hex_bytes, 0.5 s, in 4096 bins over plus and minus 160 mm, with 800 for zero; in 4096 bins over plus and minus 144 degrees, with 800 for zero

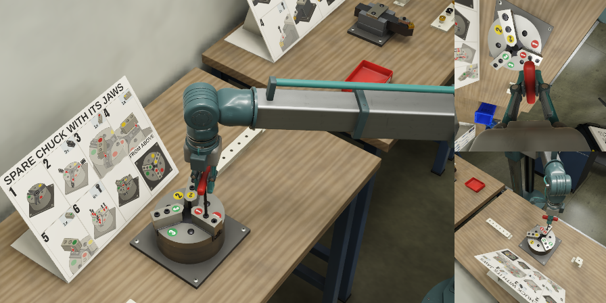R -56 1154 1020, 0 100 0, 98 0 -21, 14. Base. Camera 1390, 0 72 70, 100 1 0

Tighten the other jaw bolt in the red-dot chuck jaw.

8017FE82080580451AFFF800800800
